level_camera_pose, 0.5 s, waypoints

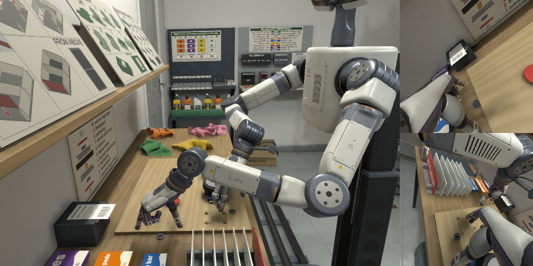R 88 465 786, 1 100 0, -74 0 -67, 94, tips 15 -9 124, 23 103 125, 6 96 125, -10 40 66, -22 39 59. L -128 477 680, 0 100 0, 100 0 3, 72, tips 15 12 123, 15 -106 124, 6 -43 74, -10 -40 66, -21 -39 60. Base. Camera 522, -1 29 96, 100 2 0
R522616446501600500426500433094t500500500i500500500m500500500r500500500l500500500 L468619420500600500600500503072t500500500i500500500m500500500r500500500l500500500 B500500500

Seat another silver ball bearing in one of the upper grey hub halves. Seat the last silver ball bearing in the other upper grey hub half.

R522616446501600500426500433071t500497499i493503498m500447450l501500500 Lt500499500
